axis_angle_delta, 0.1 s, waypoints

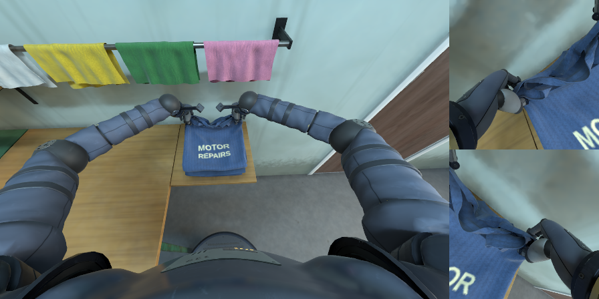R 666 -86 930, 2 0 -100, 99 10 2, 3, tips 17 39 124, 21 57 126, 4 57 125, -12 51 122, -28 52 109. L 665 141 929, 2 -1 -100, -100 10 -2, 3, tips 16 -44 121, 21 -61 124, 4 -61 124, -12 -58 121, -27 -60 109. Base. Head -3 54. Camera 123 -4 1454, 58 -3 -81, -5 -100 0

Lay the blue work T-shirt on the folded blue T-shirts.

right position: 0.3 0.0 -0.4; rotation: -0.06 0.99 -0.14 0.3; gripper: 0.0; thumb: 0.1 2.0 -0.8; index: -0.1 -1.3 -0.5; middle: 0.0 -0.4 -0.2; ring: 0.0 0.0 -0.1; little: 0.0 0.1 0.0
left position: 0.3 0.0 -0.4; rotation: 0.14 0.99 0.00 0.3; gripper: 0.0; thumb: 0.1 -1.0 -0.4; index: 0.0 0.9 -0.3; middle: -0.1 0.2 -0.1; ring: 0.0 0.0 0.0; little: 0.0 0.0 0.0
base: 0.0 0.0 0.1
head: 0.1 0.0
